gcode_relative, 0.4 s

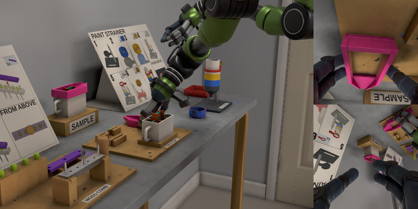R 607 -286 250, 39 69 -62, -87 49 0, 22, tips 0 -20 145, 12 19 147, -12 19 146. L 548 -73 30, 47 5 -88, -8 100 1, 57, tips 0 38 146, 12 -36 147, -12 -36 147. Camera -154 1020 435, 50 -82 -26, -85 -53 1

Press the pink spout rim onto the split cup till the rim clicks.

T1 G91 G1 X0.0 Y0.0 Z0.0 A0.0 B0.0 C0.0 S22.0
T2 G91 G1 X0.0 Y0.3 Z25.7 A0.0 B0.0 C0.0 S38.1
T2 M100 (thumb) 0.0 -31.2 -11.4
T2 M100 (index) 0.0 21.5 -6.5
T2 M100 (middle) 0.0 21.6 -6.3
